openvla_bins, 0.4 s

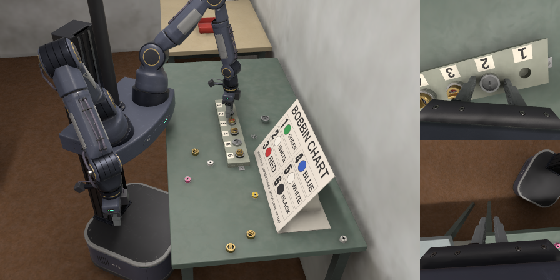R -284 241 1249, -1 76 65, -11 -64 76, 15. L 90 -134 1887, 0 76 64, 24 -63 74, 56. Base. Camera 1155, 0 -76 -65

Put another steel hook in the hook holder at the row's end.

128 128 128 128 128 128 34 134 113 114 128 128 128 130 128 128 128
